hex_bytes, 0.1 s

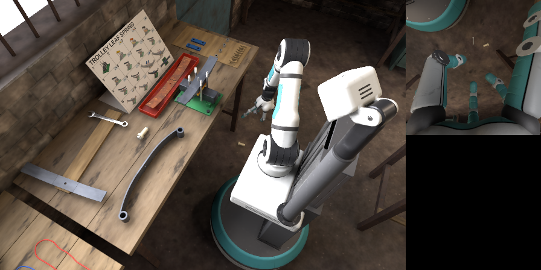R 338 1289 951, -1 100 -1, 9 1 100, 55, tips 0 -36 146, 112 -37 129, 21 29 146, -21 29 147, -112 -36 129. Base. Camera 1923, 0 85 53, 100 0 0

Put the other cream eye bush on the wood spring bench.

7FC85592A8017FE89EA69800800800800800800800800800800800800800800800800800800
